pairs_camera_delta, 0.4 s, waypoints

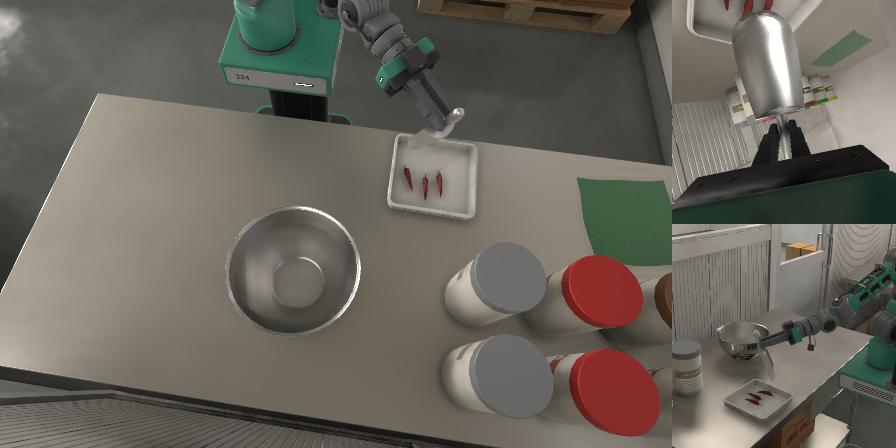R 206 -198 723, 59 80 1, 80 -59 15, 18. Camera 836, 1 -38 -92

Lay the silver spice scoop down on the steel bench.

position x=-139 y=+19 z=-2 rotation rx=-0.3 ry=+4.4 rz=+10.3 grip=-17
